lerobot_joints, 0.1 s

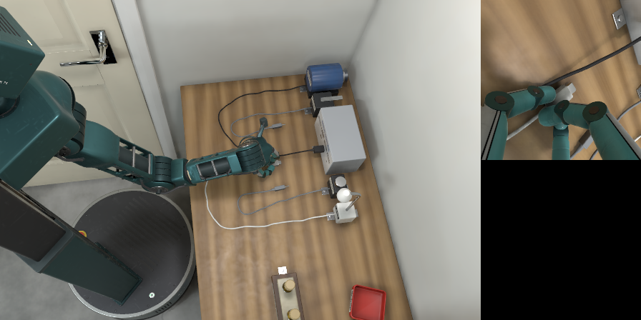R joints 50 23 96 37 -110 60, 451 -334 18, 38 -36 -85, -30 -92 26, 16, tips 0 -16 151, -15 -9 133, -14 8 150. Torso joints 583. Base. Camera -37 -530 1255, 32 21 -92, 60 -80 3
{"j1.pos": 50.1, "j2.pos": 22.9, "j3.pos": 96.1, "j4.pos": 37.1, "j5.pos": -109.6, "j6.pos": 60.5, "grip.pos": 11, "thumb_x.pos": 0.0, "thumb_y.pos": -15.7, "thumb_z.pos": 150.8, "index_x.pos": -14.8, "index_y.pos": -8.5, "index_z.pos": 133.1, "middle_x.pos": -13.8, "middle_y.pos": 7.9, "middle_z.pos": 150.5, "t1.pos": 582.9, "forward.pos": 0.0, "left.pos": 0.0, "turn_left.pos": 0.0}

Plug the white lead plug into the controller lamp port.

{"j1.pos": 50.1, "j2.pos": 23.2, "j3.pos": 96.4, "j4.pos": 37.0, "j5.pos": -110.3, "j6.pos": 61.0, "grip.pos": 19, "thumb_x.pos": 0.0, "thumb_y.pos": 16.2, "thumb_z.pos": 130.7, "index_x.pos": -18.8, "index_y.pos": -11.5, "index_z.pos": 129.1, "middle_x.pos": 25.3, "middle_y.pos": -15.1, "middle_z.pos": 117.5, "t1.pos": 582.7, "forward.pos": 0.0, "left.pos": 0.0, "turn_left.pos": 0.0}
